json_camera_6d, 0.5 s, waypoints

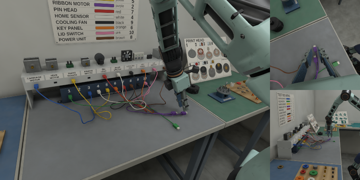R 222 69 737, 35 75 57, 32 47 -82, 26. Base. Camera 1263, 6 -87 -49
{"arm": {"position": [0.222, 0.069, 0.737], "rotation": [0.881, -0.468, 0.075, 0.322, 0.475, -0.819], "gripper": 0.026}, "base": [0.000, 0.000, 0.000]}

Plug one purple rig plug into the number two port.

{"arm": {"position": [0.224, 0.095, 0.752], "rotation": [0.880, -0.469, 0.083, 0.330, 0.476, -0.815], "gripper": 0.026}, "base": [0.000, 0.000, 0.000]}
